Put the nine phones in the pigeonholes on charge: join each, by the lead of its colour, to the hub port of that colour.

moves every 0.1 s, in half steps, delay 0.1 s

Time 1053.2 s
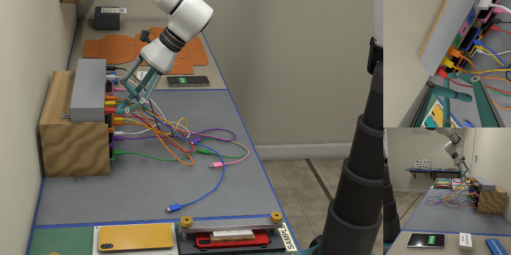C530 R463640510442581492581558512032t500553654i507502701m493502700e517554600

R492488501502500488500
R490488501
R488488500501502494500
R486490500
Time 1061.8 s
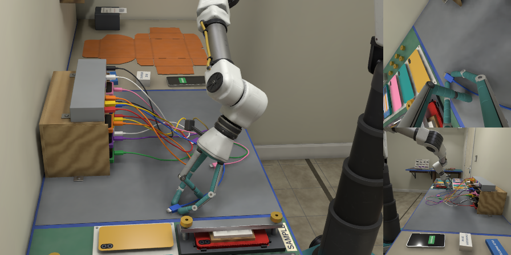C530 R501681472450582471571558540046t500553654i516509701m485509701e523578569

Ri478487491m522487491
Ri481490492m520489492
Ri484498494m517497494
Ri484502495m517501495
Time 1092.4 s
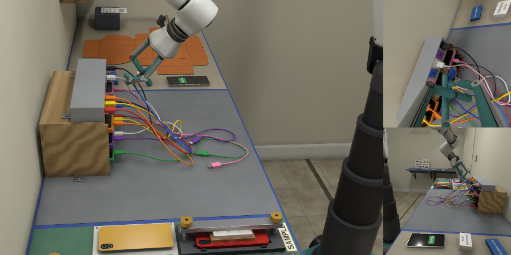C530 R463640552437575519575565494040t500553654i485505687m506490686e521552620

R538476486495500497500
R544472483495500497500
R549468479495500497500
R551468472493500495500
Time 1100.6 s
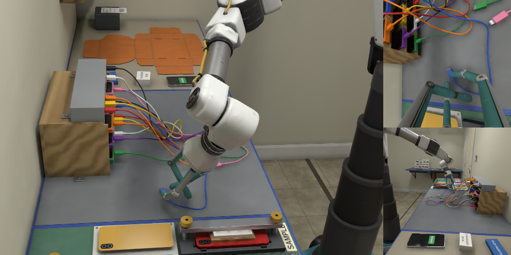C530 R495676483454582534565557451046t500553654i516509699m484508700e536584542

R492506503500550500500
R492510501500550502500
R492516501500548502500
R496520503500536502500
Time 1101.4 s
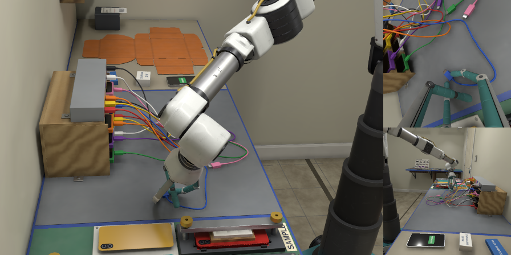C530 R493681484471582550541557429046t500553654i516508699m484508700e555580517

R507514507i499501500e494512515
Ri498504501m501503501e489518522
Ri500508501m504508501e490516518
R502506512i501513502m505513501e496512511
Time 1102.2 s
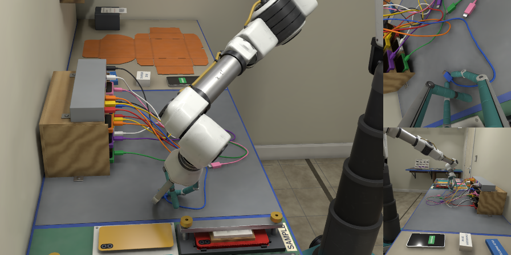C530 R493681484470582550541558429047t500553654i516510699m484510700e554582519

R507508505
R509504505
R509500505
R509500505e485518524
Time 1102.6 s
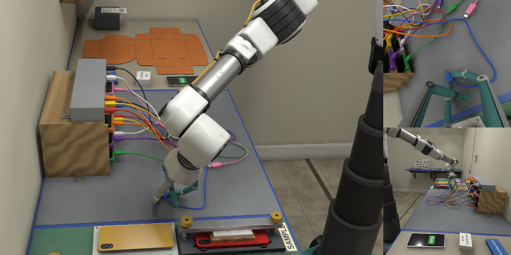C530 R493680484471582550541558429048t500553654i516512700m485512701e553582520

R509500505e489512520
R509502507e492506511
R509506505i500492499m499492498e497502505
R507510505i500486497m497487496e502498500
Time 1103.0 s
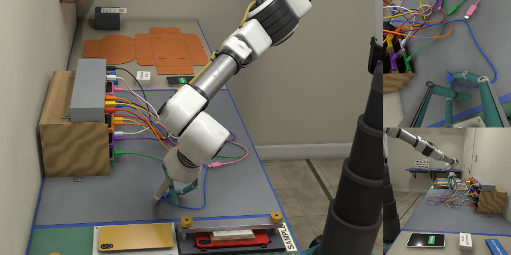C530 R493680485471582550541558429049t500553654i514514700m485514701e552584522

R505512505i501481496m496483495e510494488
R503506504i500494499m499496499e512488484
R505504503i500505501m501506502e514486482
Ri500510502m502509502e512488484
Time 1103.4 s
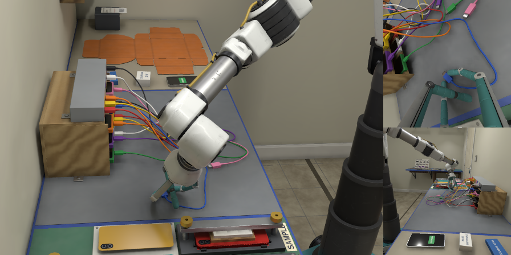C530 R493682485471582550541557429044t500553654i516500698m483501697e553584521

R504500501m502508502
Ri500512502m502513503
R504496501i499517503m502518504
Ri499521503m502520504
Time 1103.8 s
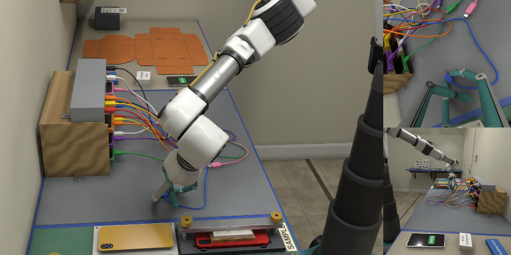C530 R493682485471582550541558429044t500553654i516505699m485505699e554582519

R506502501i499521503m501521503
Ri498519502m500520502
Rm499519500
hold
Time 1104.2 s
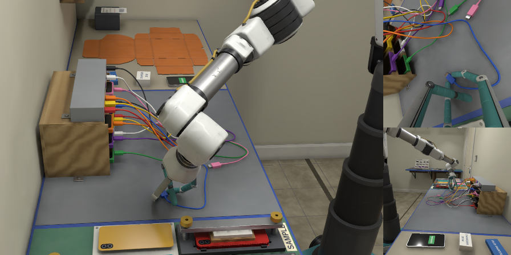C530 R492680486471581550541558430047t500553654i516511700m486511701e553582520

R513512494
R517518493
R519520493
R519524493497500496500
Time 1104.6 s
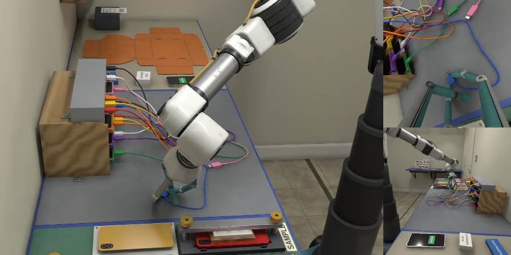C530 R493681486471581550540558430047t500553654i515510700m485512699e554582520

hold
R515522494i502500499m501498500
R513522494i503501499m501498501
Ri506505500m503501502e503506506
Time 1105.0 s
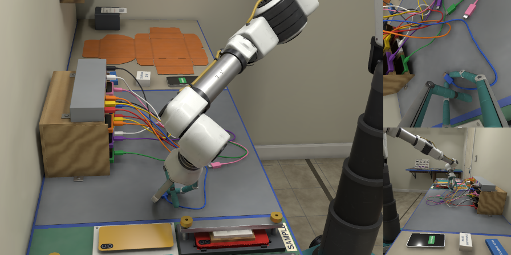C530 R494682485471582550541557429043t500553654i513504698m483504698e555581518

Ri508513503m504511504
R509510505500500498500i509521504m504519504
R507510507i507525505m499522505e499508508
R509512507i505524504m496524504e501508504
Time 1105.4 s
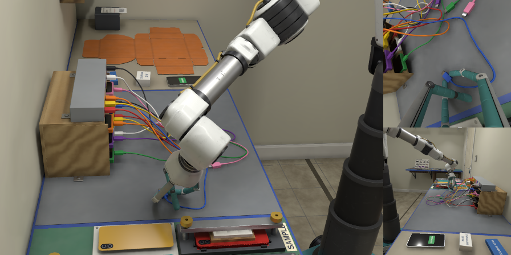C530 R493682484471582549541558429043t500553654i516505697m486502699e555581517

Re501508504
Ri500504503m498508500
Ri500505504m498512499
R508514503i499507504m498516499e502506502
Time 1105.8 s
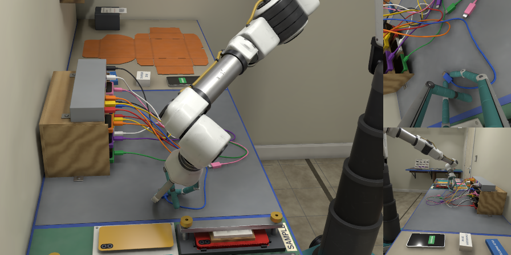C530 R494682484471582549541557429043t500553654i514505697m484503699e555581518

R505510503i500513505m499522501e502500502
R503508504i503519505m498523504e504500501
Ri506524504m500521504e502502500
hold
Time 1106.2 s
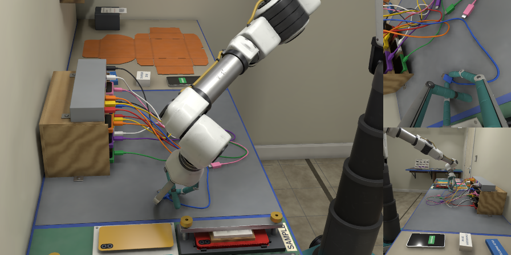C530 R494682484471582550541557429043t500553654i513505700m485509697e556580517

hold
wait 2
R508512501
R508508501
R508502501e478522529
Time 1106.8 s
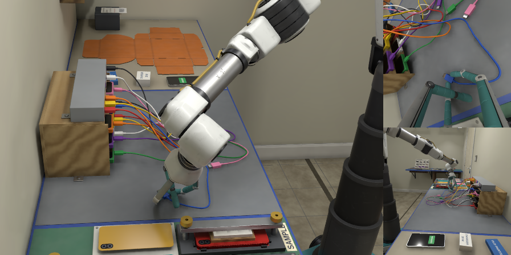C530 R493681485471582550541557429044t500553654i515508700m487511698e556580517

R508492499e471522539
R510480497498498498500e460518546
R513464494498496498500i500496498m496491501e454504543
R516444487498490500500i500489496m494482500e445492551
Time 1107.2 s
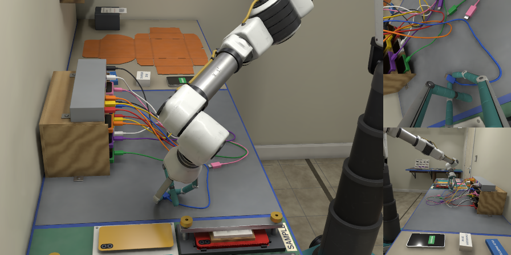C530 R493679484471582549542557429054t500553654i516517701m486520700e550583523

R518426487500484500500i499485496m497483499e440478549
R524414486502480500500i499498500m502499500e444470549
R525422488502480500500i500503502m503506500e457470535
R519446493i500504502m502506500
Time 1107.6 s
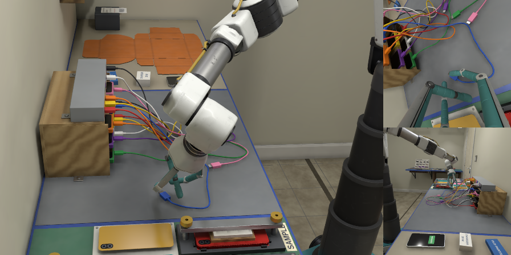C530 R495671482468582547546557432045t500553654i515504698m482503700e543581529

Rm501503500
hold
R504494499
hold
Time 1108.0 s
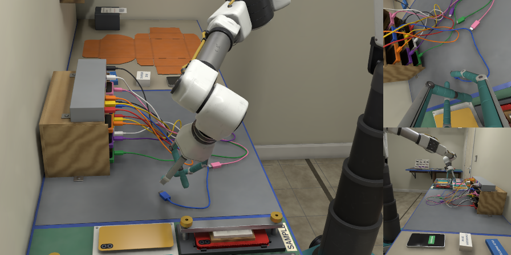C530 R496664481465582545550557435046t500553654i516508700m485509700e540578532

hold
R504484497500498500500
R505464495500492502500e486476504
R507454493500490502500e483468507
R509454495
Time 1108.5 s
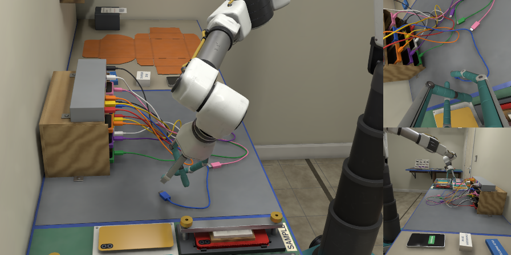C530 R497662480464582545551557436046t500553654i516508700m485509700e538576533

R507466495500494500500
R506474497500496500500
R506484497
R506488497
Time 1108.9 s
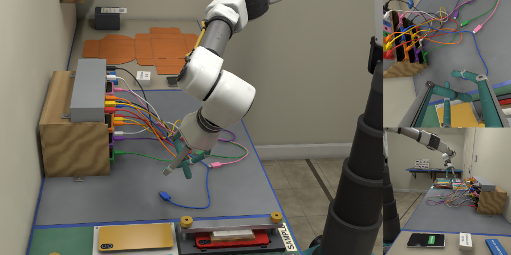C530 R497657480462582543553557438046t500553654i516508700m485509700e536573534

R504492497502498500500
hold
hold
hold
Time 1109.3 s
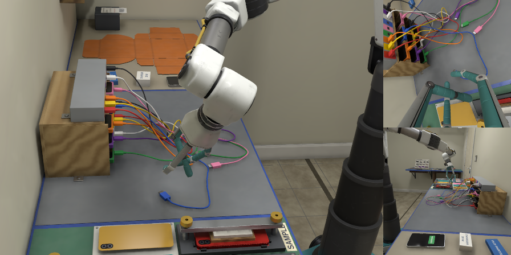C530 R497656479462582543554557438046t500553654i516508700m485509700e537573534

R504498501
R504504501e500504498
R504520501e500516498
R502538500e499530496
R502556500e501546494
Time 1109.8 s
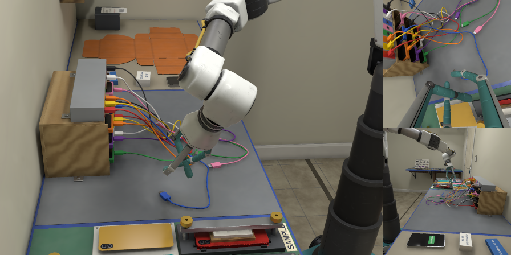C530 R497657479462582543554558439046t500553654i516508700m485509700e536573534

R504566499e501554494
R504566499e499556494
R504556499e497552496
R502536500e497534496
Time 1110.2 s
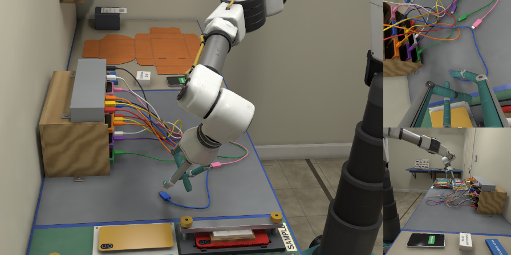C530 R497668479462582543554558439046t500553654i516508700m485509700e536582533

hold
hold
hold
hold
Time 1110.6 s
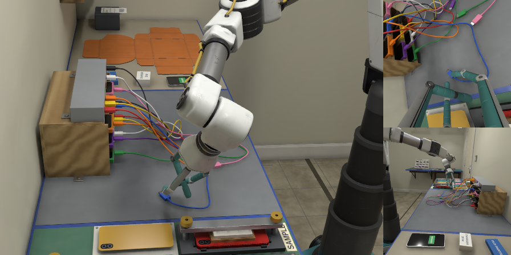C530 R497671479462582543554558439046t500553654i516508700m485509700e536584533

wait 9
R498508502498502500500
R493520507498504500500
R488532512498506500500
R486540514500506500500
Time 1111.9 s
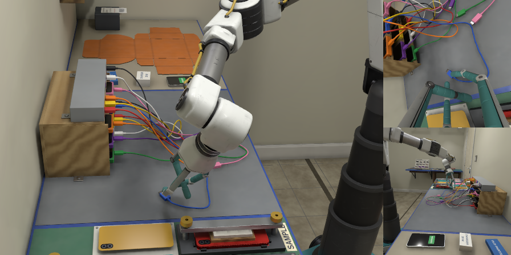C530 R497672480463582543553557438046t500553654i516508700m485509700e536585533

R488540512
R493536507
R496532503
R500528502
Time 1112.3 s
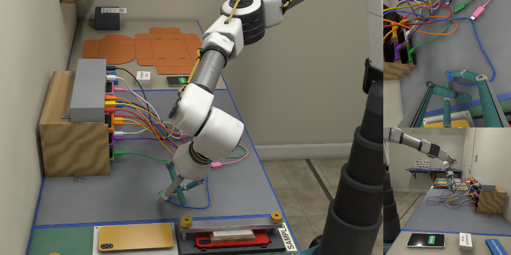C530 R495679482464582544552557436046t500553654i516508700m485509700e538588532

R502522500
R502516500
R502514500i499502500m500502500
Ri499505500m499505500
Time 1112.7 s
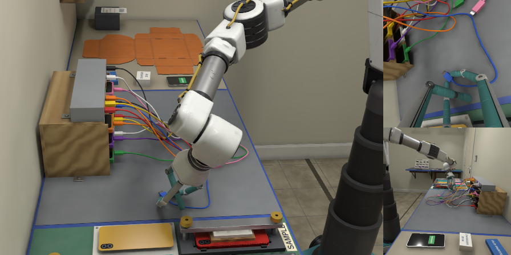C530 R495681482464582544552557436044t500553654i516506699m485506699e539590531

R500512502i498509501m499508501
Ri497513502m498512502
Ri497516503m498515504
Ri496519503m499517504
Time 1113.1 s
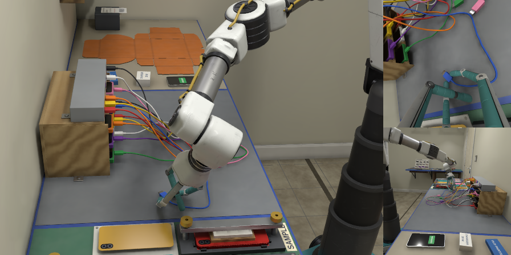C530 R495682482464582544552557436044t500553654i516505698m485506698e539590531

hold
hold
Ri487494498m512493498
Ri478488491m522488491
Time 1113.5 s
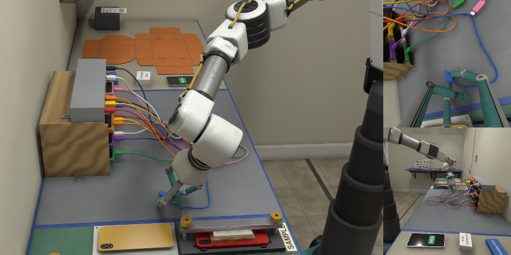C530 R494681482463582544551558437045t500553654i516508699m485508699e539590531

hold
Ri483498494m517498494
Ri483502495m516502495
Rm516502496
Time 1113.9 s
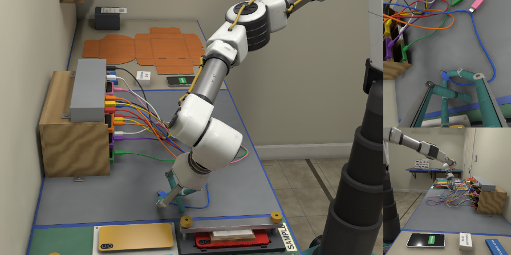C530 R495683481464582544552557437038t500553654i513499697m488499697e540590531

Ri484502496
R501502504500502500500
hold
hold
hold
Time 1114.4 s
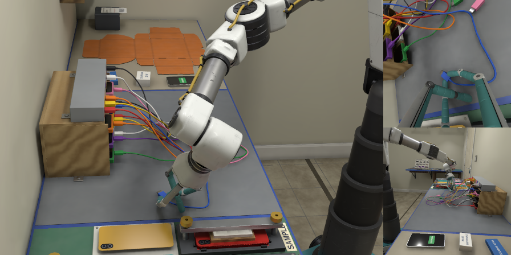C530 R495683481464582544552557436038t500553654i512500697m488500697e539590531

R501496506500500500500
R501488506500498500500
R501478508500496500500
R503464508500494500500
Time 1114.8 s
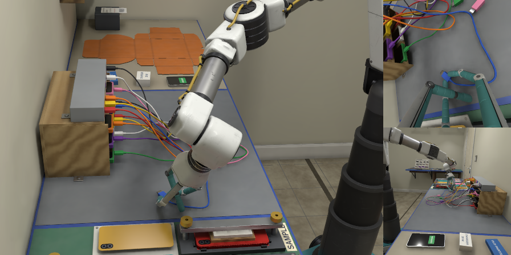C530 R494682482464582544552557436039t500553654i512502698m488502698e539590531

R505450507500490500500
R505438507500488500500
R506430513500484500500
R507422517502480500500
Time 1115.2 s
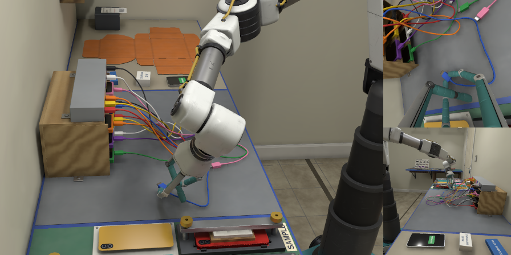C530 R494676483462582542555557439039t500553654i512502698m488502698e535587536

R507416523502476500500
R510412529502472500500
R509410533500470500500
R509410535500468500500
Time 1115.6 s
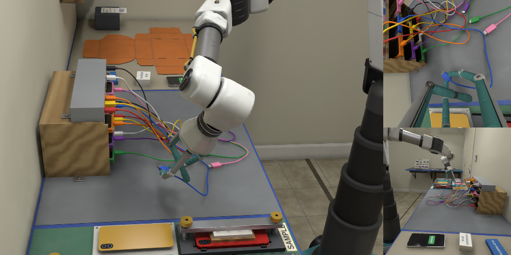C530 R495662486456582536563557448039t500553654i512502698m488502698e526578547

R509410537500468500500
R508410539502468500500
R505410546502468500500
R502414556502466500500
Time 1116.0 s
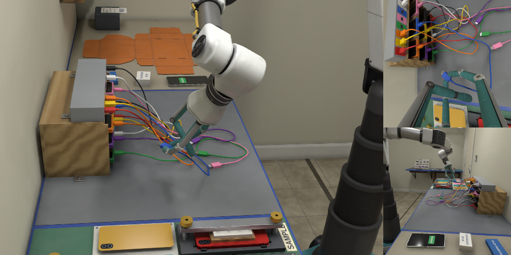C530 R495650491451582529570557458039t500553654i512502698m488502698e521572555

R496422567500466500500
R491430578500468500500
R486438587500468500500
R483444591502470500500
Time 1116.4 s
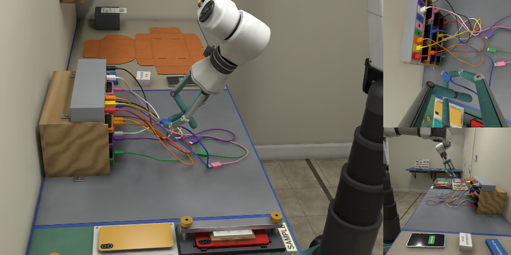C530 R494639500446582519577557471039t500553654i512502698m488502698e517564570

R481448594502470500500
R479454594502472500500
R475464591500476500500
R471476589502480500500e512484624
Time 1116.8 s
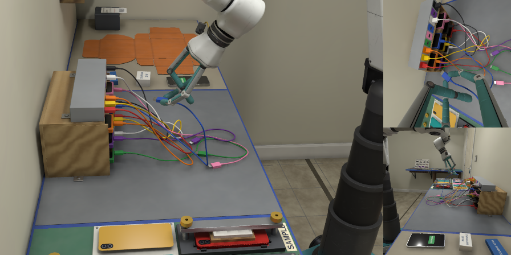C530 R491631514444582511580557483039t500553654i512502698m488502698e515558590

R466490586502484502500e517490615
R464498582502488502500e520496606
R463508580500490500500e525500603
R463510576500492500500
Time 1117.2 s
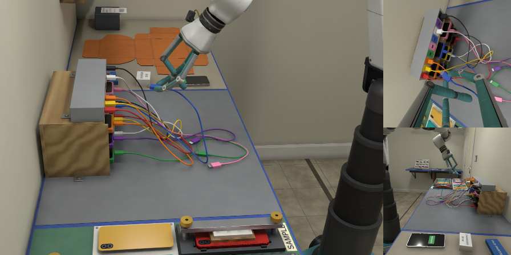C530 R484630528443582506581557491039t500553654i512502698m488502698e518556611

R463514576500492500500
R463514576500492500500
R460514575500490500500
R458516571500490500500
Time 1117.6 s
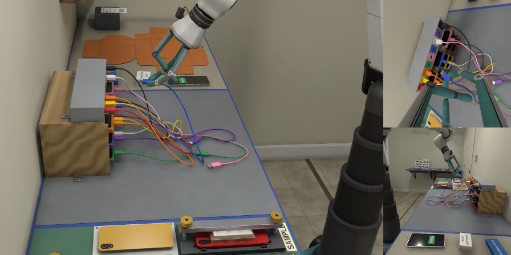C530 R478633539443582504582557494039t500553654i512502698m488502698e523557624

R455520565500486502500
R452524558500482502500
R446526544500478500500e533508560
R444526532500476498500
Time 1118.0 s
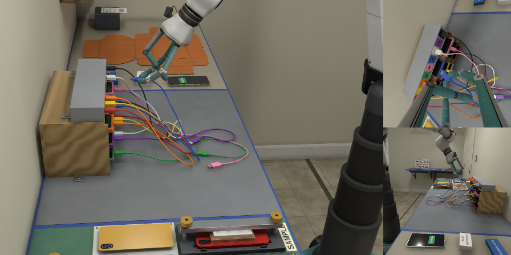C530 R472636548443582500582557500039t500553654i512502698m488502698e527559633

R444522520501476494500
R449516510501480492500
R456508504503484492500
R464502499501488492500
